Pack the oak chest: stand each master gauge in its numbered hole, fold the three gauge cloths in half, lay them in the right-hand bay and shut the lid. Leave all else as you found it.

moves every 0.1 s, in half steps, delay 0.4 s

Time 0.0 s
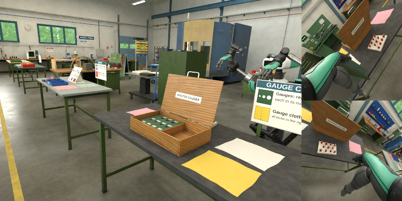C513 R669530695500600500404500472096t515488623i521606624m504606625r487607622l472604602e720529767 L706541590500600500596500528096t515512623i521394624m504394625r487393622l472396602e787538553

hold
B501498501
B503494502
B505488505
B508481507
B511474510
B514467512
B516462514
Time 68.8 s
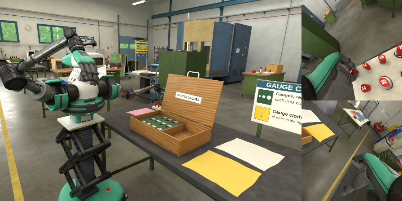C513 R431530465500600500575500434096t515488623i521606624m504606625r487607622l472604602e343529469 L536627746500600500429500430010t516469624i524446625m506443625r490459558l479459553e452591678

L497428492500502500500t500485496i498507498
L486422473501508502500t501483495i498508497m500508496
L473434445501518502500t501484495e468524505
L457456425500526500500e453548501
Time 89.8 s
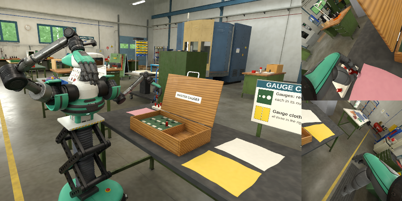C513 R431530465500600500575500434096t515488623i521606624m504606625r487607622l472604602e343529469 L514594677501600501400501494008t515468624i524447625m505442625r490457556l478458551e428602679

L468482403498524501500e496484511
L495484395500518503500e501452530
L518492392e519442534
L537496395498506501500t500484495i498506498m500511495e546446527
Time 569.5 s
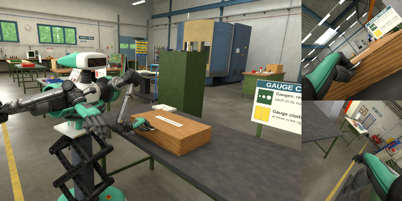C513 R446580432514599490582483446096t515488623i521606624m504606625r487607621l472604602e339562434 L499617535558567547448575458000t516457623i520445625m504453624r488450622l473440610e472537548

Lt500510501i501494500r500491499l500496499
Li501498500m500492501
Lt500502501
hold
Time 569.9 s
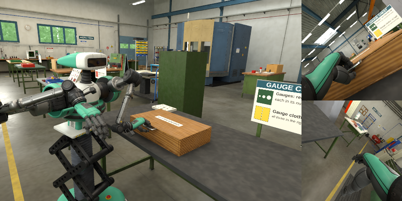C513 R446580432514599490582483446096t515488623i521606624m504606625r487607621l472604602e339562434 L499617534558567547448575458003t515462623i520440625m504447624r488442622l473435610e472537548

Lt500501500
hold
hold
hold
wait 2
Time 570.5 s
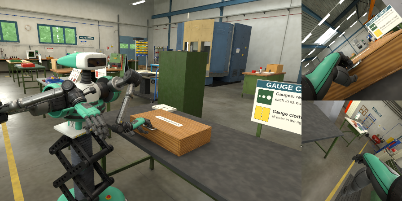C513 R446580432514599490582483446096t515488623i521606624m504606625r487607621l472604602e339562434 L499617534558567547448575458024t515473624i521434625m504434625r488433621l473431609e472537548

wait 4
L496496498
L491490495e488490494
L483480488e478480492
L478474484e474478490
L476472483e477478493
L479474483e473478491
L485480487e477482493
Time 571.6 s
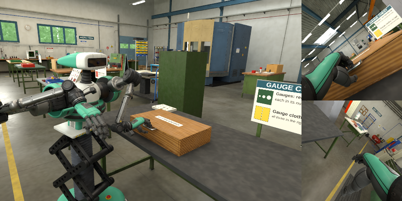C513 R446580432514599490582483446096t515488623i521606624m504606625r487607621l472604602e339562434 L498616534558567547448575458024t515473624i521434625m504434625r488433621l473431609e471536548

L487484490e484488495
hold
hold
hold
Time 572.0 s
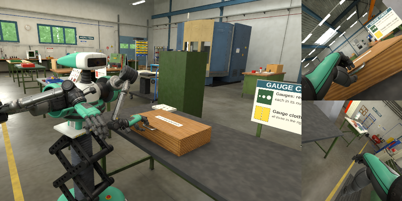C513 R446580432514599490582483446096t515488623i521606624m504606625r487607621l472604602e339562434 L494611531558567547448575458024t515473624i521434625m504434625r488433621l473431609e466532546

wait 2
L500498500
L501496502t500504500i500495500m500496500r500496500l500496500
L505484504497500502500t500510500i500490500m500490500r500490500l500490500
L512470509496500505500t500515500i500485500m500485500r500487501l500488500
L524446517493500508500t500517500i500483500m500483500r500486501l499484500e522458554
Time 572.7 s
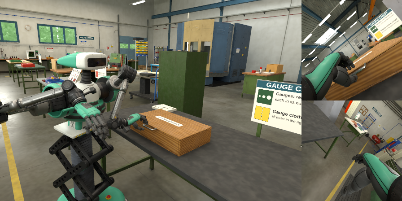C513 R446580432514599490582483446096t515488623i521606624m504606625r487607621l472604602e339562434 L492609529558567547448575458024t515473624i521434625m504434625r488433621l473431609e464530545

L535432529492500509500t500518500i500483500m500483500r500484500l500487499e533450578
L550434548491498512500t500518500i500484500m500483500r500482499l500488497e543450601
L559446563490500513500t500517499i500484499m500483500r500484499l500488495
L565460574490500513500t500513498i500487498m500486500r500486500l500489495
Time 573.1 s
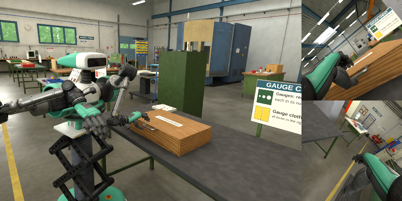C513 R446580432514599490582483446096t515488623i521606624m504606625r487607621l472604602e339562434 L494605530556569546446573457048t515485624i521421625m504421625r488422622l473420609e465527548

L565468581490500513500m500492500r500491500l500492496
L565474584490500513500
L565478586490500513500i500499500l499498499
L562480589490500510500
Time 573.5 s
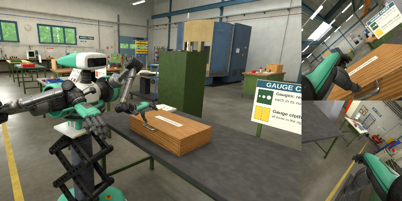C513 R446580432514599491582483446096t515488623i521606624m504606625r487607621l472604602e339562434 L504593540550577540440564452093t515507624i521399625m504399625r488400621l472402605e472517567

L557484593490498510500e510520637
L549488596490498510500e517550652
L544492602493500511500e513578657
L538496605492500509500e499596655
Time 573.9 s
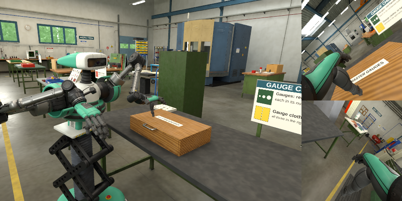C513 R446580432514599491582483446096t515488623i521606624m504606625r487607621l472604602e339562434 L517589557542584534434554448096t515512623i521394624m504394625r488394622l472396602e476512592

L531502605493500508500e486616648
L522508607493498508500e472638636
L518510608493498508500e458658619
L515514607493500508500e444666597
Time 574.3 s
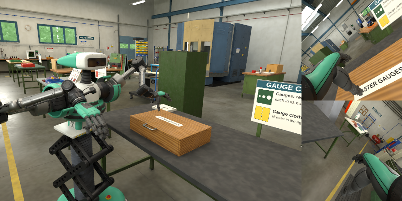C513 R446580432514599491582483446096t515488623i521606624m504606625r487607621l472604602e339562434 L526587574536588529431547445096t515512623i521394624m504394625r488394622l472396602e478521622

L512516610495500506500e432654573
L511516608495500506500e422626553
L510514611495498506500e418592538
L509514609496498505500e419562530
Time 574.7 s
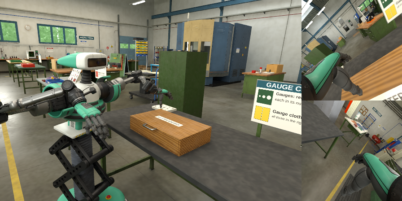C513 R446580432514599491582483446096t515488623i521606624m504606625r487607621l472604602e339563434 L531588595531592524428539442096t515512623i521394624m504394625r488393622l472396602e472548650

L510512607496498505500
L507514606496500508500
L504514603496500508500
L502514600496500505500
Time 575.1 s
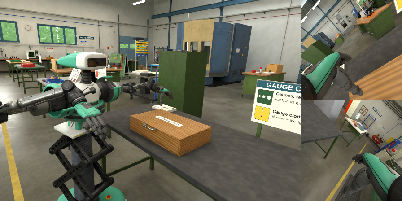C513 R446580432514599491582483446096t515488623i521606624m504606625r487607621l472604602e339562434 L533591620525595520426532441096t515512623i521394624m504394625r488393622l472396602e457574662

L499514600496498505500e454532500
L496516599498498507500e459530499
L495516598498498507500e463526498
L492516597498500507500e468520497
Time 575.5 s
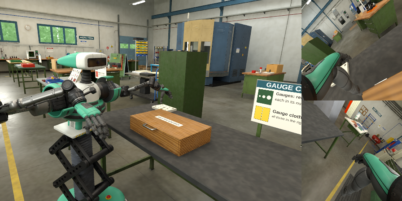C513 R446580432514599490582483446096t515488623i521606624m504606625r487607621l472604602e339562434 L534594638520596517425527440096t515512623i521394624m504394625r488393622l472396602e443583665

L491514596496500505500
L487516594499498506500
L486516592499498506500
L486516592499498506500e486506498
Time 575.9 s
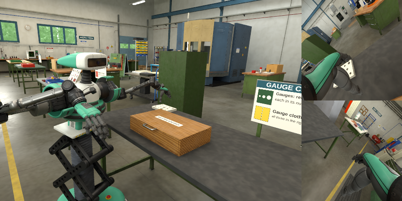C513 R446580432514599490582483446096t515488623i521606624m504606625r487607621l472604602e339563434 L533597661515598515424521438096t515512623i521394624m504394625r488393622l472396602e434589665

L486516592498500507500e492504499
L486516592499500506500e497502500
L484516594501498507500e498498501
L484516594499498506500e504494502
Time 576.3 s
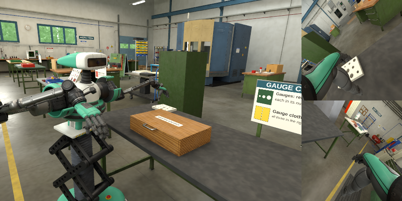C513 R446580432514599490582483446096t515488623i521606624m504606625r487607621l472604602e339562434 L531601680510599513423516438096t515512623i521394624m504394625r488393622l472396602e429591665

L484516591499500506500e508490504
L484516591499500506500e512490503
L486516592501498507500
L486516592501498507500
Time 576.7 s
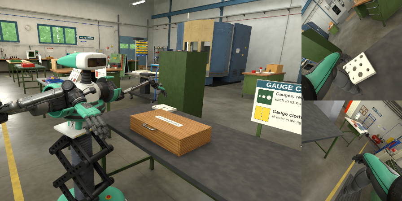C513 R446580432514599490582483446096t515488623i521606624m504606625r487607621l472604602e339562434 L527604699505599512423512437096t515512623i521394624m504394625r488393622l472396602e428591665

L486516592501498507500
L486516592499498506500
L486516592499498506500
L486518589499500506500
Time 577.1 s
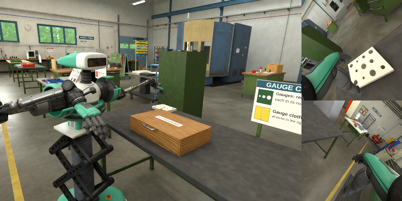C513 R446579432514599490582483446096t515488623i521606624m504606625r487607621l472604602e339562434 L524608718500599511423507437096t515512623i521394624m504394625r488393622l472396602e431589666

L488524583499500506500
L492536567501500504500
L494546551502498503500
L497550528
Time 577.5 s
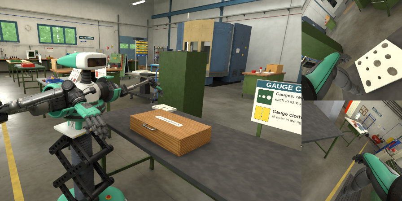C513 R446580432514599490582483446096t515488623i521606624m504606625r487607621l472604602e339562434 L521611735496599509423503436096t515512623i521394624m504394625r488393622l472396602e438583667

L499546511
L501536502
L500522500
L500510500
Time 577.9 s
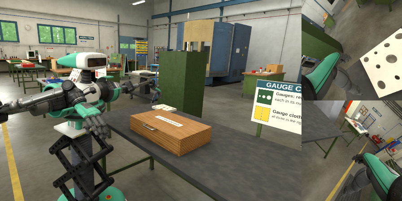C513 R446580432514599490582483446096t515488623i521606624m504606625r487607621l472604602e339562434 L519619750492599509423500436096t515512623i521394624m504394625r488393622l472396602e451574665

hold
hold
hold
L500498500
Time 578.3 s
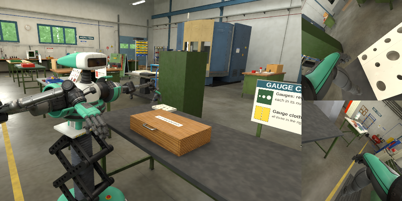C513 R446580432514599490582483446096t515488623i521606624m504606625r487607621l472604602e339562434 L519626750492599509424500436096t515512623i521394624m504394625r488393622l472396602e454575664

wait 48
L499504498
L499510498
L498520497
L496526495
L494532495
L495530494
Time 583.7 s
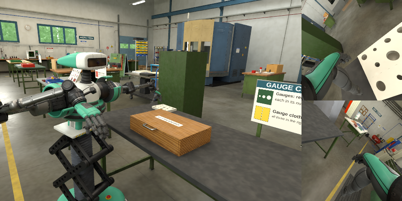C513 R446580432514599490582483446096t515488623i521606624m504606625r487607621l472604602e339562434 L519626750493599509424500436096t515512623i521394624m504394625r488393622l472396602e453575664

L498526491
L505518486
L511510481
L514502479
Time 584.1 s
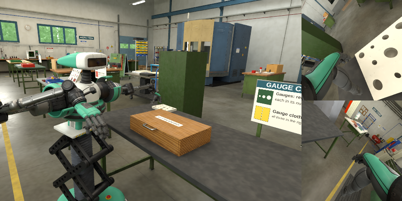C513 R446580432514599490582483446096t515488623i521606624m504606625r487607621l472604602e339562434 L518631749492599509424500436096t515512623i521394624m504394625r488393622l472396602e451578664

L516498475
L516498472497502500500
L524498466496502498500e493514498
L529498459498502497500t504502500i503502501
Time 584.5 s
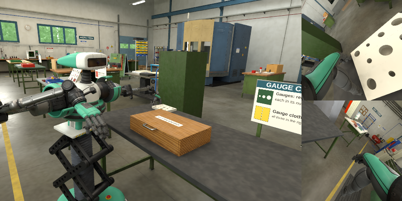C513 R446580432514599490582483446096t515488623i521606624m504606625r487607621l472604602e339562434 L519635747493599510424500436096t515512623i521394624m504394625r488393622l472396602e448582664

L533496454498504497500t506502500
L533496454498504497500t507502500i504502501
L534498456496502498500t509501500
L532498457496502498500i505502501
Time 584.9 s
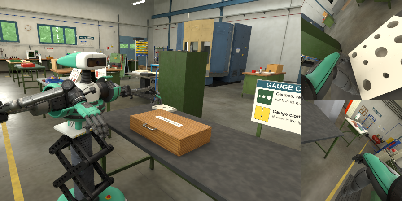C513 R446579433514599490582483446096t515488623i521606624m504606625r487607621l472604602e340562434 L521636743493599508424500435096t511511623i517393623m504394625r488393622l472396602e445584665

L531496455496502498500t509501500i505501501
L533498454498502497500t509501500i506502501
L534498456498502497500t508500500i506502501
L532496457t507499500
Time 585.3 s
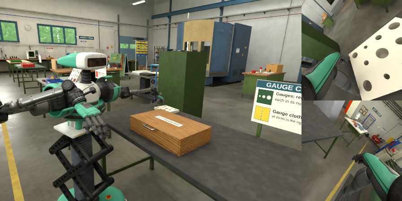C513 R446579433514599490582483446096t515488623i521606624m504606625r487607621l472604602e339562434 L527636734494600507423500436096t512512622i518394624m504394625r488393622l472396602e444586664

L533496454496500498500t507498500i505501500
L533498454496500498500t508497501e509506495
L534496456496502498500t508497501
L534496456498502497500t507497501i502502501
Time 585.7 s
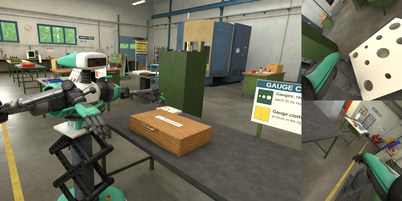C513 R446579433514599490582483446096t515488623i521606624m504606625r487607621l472604602e339562434 L532636727496600505423500437096t515513622i521395624m504394625r488393622l472396602e443587664

L534496456498502497500i502504501
L532496457498500497500t506498500i501505501
L534496456495500496500t506498500i502506502
L532496457t504498500i501507502e510482503
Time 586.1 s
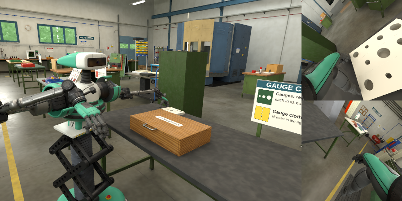C513 R446579433514599490582483446096t515488623i521606624m504606625r487607621l472604602e339562434 L537636719497600503423500437096t517511623i523395624m504394625r488393622l472396602e444588664

L532496457498500497500t504498500i501508502
L529496459498500497500t500497501i502506502
L524494466t502497501i502506502
L519496475
